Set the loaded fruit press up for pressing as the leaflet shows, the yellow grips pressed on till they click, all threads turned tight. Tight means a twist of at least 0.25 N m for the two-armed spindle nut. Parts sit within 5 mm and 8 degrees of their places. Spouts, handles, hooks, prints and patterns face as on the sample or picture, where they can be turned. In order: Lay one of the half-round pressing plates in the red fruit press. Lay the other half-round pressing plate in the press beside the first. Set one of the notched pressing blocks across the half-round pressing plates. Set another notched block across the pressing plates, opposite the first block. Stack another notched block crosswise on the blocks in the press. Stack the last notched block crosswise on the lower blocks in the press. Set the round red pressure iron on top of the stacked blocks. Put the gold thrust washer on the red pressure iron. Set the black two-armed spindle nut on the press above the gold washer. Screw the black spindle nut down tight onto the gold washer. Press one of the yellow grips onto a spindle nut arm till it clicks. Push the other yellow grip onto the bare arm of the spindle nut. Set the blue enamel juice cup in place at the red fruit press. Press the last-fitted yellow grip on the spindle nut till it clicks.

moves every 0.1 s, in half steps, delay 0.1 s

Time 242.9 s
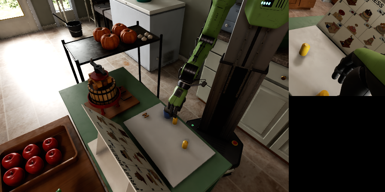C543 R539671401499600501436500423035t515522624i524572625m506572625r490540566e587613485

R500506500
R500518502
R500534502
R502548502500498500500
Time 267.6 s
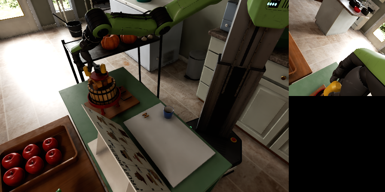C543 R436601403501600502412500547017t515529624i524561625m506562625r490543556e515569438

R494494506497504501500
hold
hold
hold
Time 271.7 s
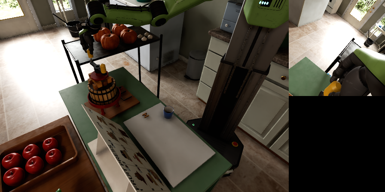C543 R429606447498600498431500572017t515529624i524560625m506562625r490543556e514569464

hold
hold
R500502500
R500506500500500502500
R500510500
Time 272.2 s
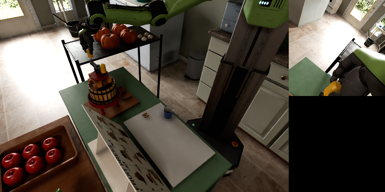C543 R429606447497600497431500572017t515529624i524560625m506562625r490543556e514569464

R502512500
R502512500
R502512500
R500512500
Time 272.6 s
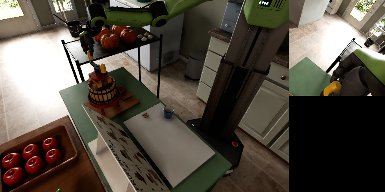C543 R429609447497600497431500572017t515529624i524560625m506562625r490543556e514570464

R500512500
R500512500
R502512500
R502512500
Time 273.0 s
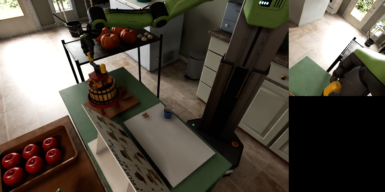C543 R429611447497600497431500572017t515529624i524560625m506562625r490543556e515571464

R500512500
R500512500500498500500
R500510500
R502506500
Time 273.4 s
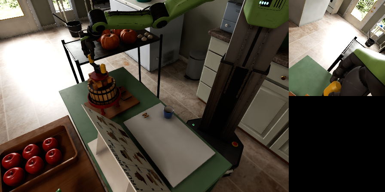C543 R429613447497600497430500572017t515529624i524560625m506562625r490543556e515572463

hold
R500506500
hold
hold
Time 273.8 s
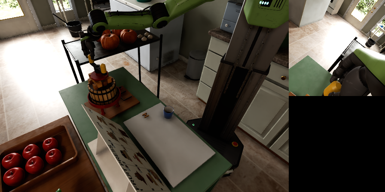C543 R429614447496600497430499572017t515529624i525560625m506561625r490543556e515572464

hold
R502512502t503532487i496483494m500487494r500499501
R502518502t506546474i495475489m499479489
R502522502t507550469i495473486m498477487
R502528502i495471486m499476487r500501499
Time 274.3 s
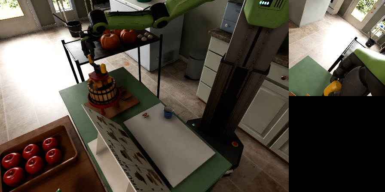C543 R429614447496600497430499572016t515530624i524561626m506561625r490542557e515572463

R502532504t507548470m500475486
R502536504502498496500i495472486
hold
hold
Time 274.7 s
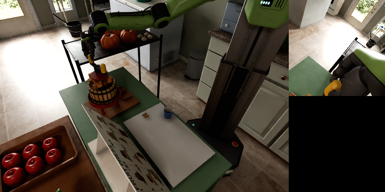C543 R429614447495600497430499571015t517531624i525560626m506562625r490543556e516572464

R502524504501502494500
R500514504501504494500
R500504504500504496500
R502496504500504498500
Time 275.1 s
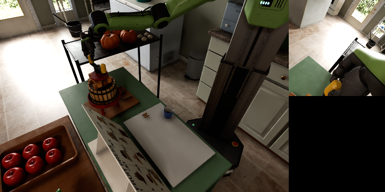C543 R429614447495600497430499571015t517531624i525560625m506561625r490543556e515572464

R502494504
hold
hold
R502498502500500500500
hold
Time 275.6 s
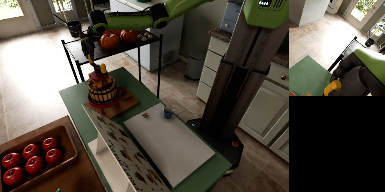C543 R429614447496600497431499572015t516531624i525561626m506562625r490543556e515572464

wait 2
Rt504532485i496482493m500484492
Rt500506499i499497499m500497499
Rt500499500i500501500m500501500
Rt499498500i500502500m499503500
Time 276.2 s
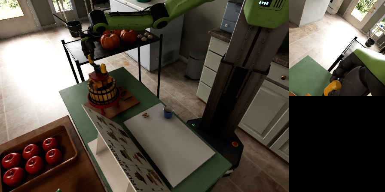C543 R429614447496600497431499572016t517530624i525561626m506562625r490543556e515572464

Rt499498499i500503500m500504500
Rt499495499i499506499m500506500r500499502
Rt499487500i500515499m500514500r500499505
Rt499480500i499520499m500520500r500499505
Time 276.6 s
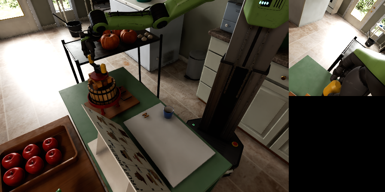C543 R429614447496600497431499572024t516527624i525565626m506566625r490543556e515572464

Rt499481501i499520500m500520500r500499505
Ri499512500m500512500r500499505
Rr500499504
Rr500499503
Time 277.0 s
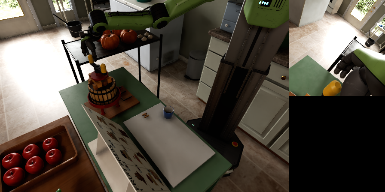C543 R429614447496600497431500572067t515506625i524588625m506588625r490542563e515572464

hold
hold
R502494500
R502480502500502498500
R504466502502500498500
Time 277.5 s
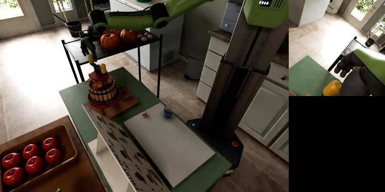C543 R429614447496600497431499572070t515504625i524589625m506589625r490541566e515572464

R510452497504496498500
R524452486508490499500
R541468476514480500500
R556492468518472500500
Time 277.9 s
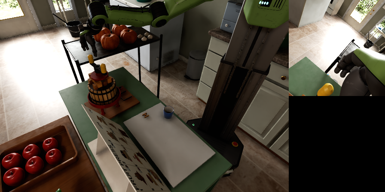C543 R431605446497600500429498570070t515504625i524589625m506589625r490541566e515571465

R564510465518468500500
R568520463516466500500
R570530465514466500500
R572536466512464499500
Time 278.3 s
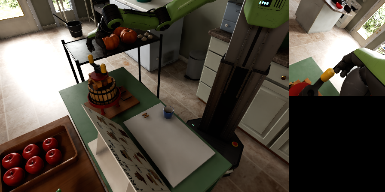C543 R444606440495599512415490552070t515504625i524589625m506589625r490541566e520579471

R574544468510464497500
R574548468508464497500
R576552468504464496500
R578556468502462496500
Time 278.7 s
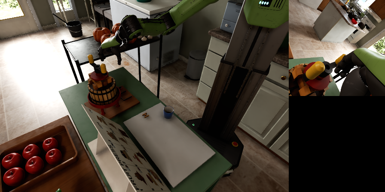C543 R459614434492598518405487528070t515504625i524589625m506589625r490541566e528587479

R577560472500464496500
R579564472499464494500
R581566473497464492500
R581568473497464492500
